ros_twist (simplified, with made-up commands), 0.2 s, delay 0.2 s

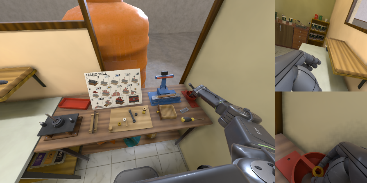R 606 -577 57, 36 10 -93, 26 -96 0, 8, tips 12 23 104, 13 52 105, 5 37 54, -8 34 49, -18 34 44. L 399 419 482, 79 25 -56, 30 -95 0, 81, tips 13 10 103, 18 -89 104, 3 -89 105, -11 -90 102, -24 -88 86. Base. Head -9 46. Camera 133 -13 668, 69 -10 -72, -15 -99 0

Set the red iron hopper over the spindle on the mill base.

right_twist: {linear: {x: -0.027, y: 0.044, z: 0.165}, angular: {x: 0.00, y: -0.04, z: 0.08}}
right_gripper: {position: 0.000}
right_thumb: {thumb_x: 0.000, thumb_y: 0.000, thumb_z: 0.000}
right_index: {index_x: 0.000, index_y: 0.000, index_z: 0.000}
right_middle: {middle_x: 0.000, middle_y: 0.000, middle_z: 0.000}
right_ring: {ring_x: 0.000, ring_y: 0.000, ring_z: 0.000}
right_little: {little_x: 0.000, little_y: 0.000, little_z: 0.000}
left_twist: {linear: {x: 0.000, y: 0.000, z: 0.000}, angular: {x: 0.00, y: 0.00, z: 0.00}}
left_gripper: {position: 0.081}
left_thumb: {thumb_x: 0.000, thumb_y: 0.000, thumb_z: 0.000}
left_index: {index_x: 0.000, index_y: 0.000, index_z: 0.000}
left_middle: {middle_x: 0.000, middle_y: 0.000, middle_z: 0.000}
left_ring: {ring_x: 0.000, ring_y: 0.000, ring_z: 0.000}
left_little: {little_x: 0.000, little_y: 0.000, little_z: 0.000}
cmd_vel: {linear: {x: 0.000, y: 0.000}, angular: {z: 0.00}}
head: {pan: 0.00, tilt: 0.00}
